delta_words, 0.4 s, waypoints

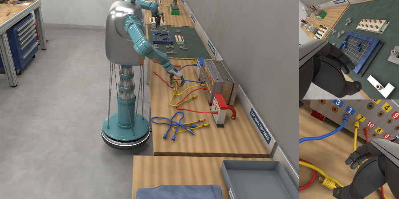R 248 917 1679, 4 99 10, 96 -1 -26, 55, tips 15 12 124, 21 82 126, 5 82 125. L 120 751 2523, 0 100 0, -31 0 -95, 28, tips 15 -25 124, 21 -68 125, 4 -68 125. Base. Camera 987, 3 54 84, 100 -6 0

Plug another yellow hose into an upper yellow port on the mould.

R left 10 up 41 near 31 tipnear 2 cw 1 tipleft 1 close 28t500515500i500486500m500486500 L right 0 B500500500
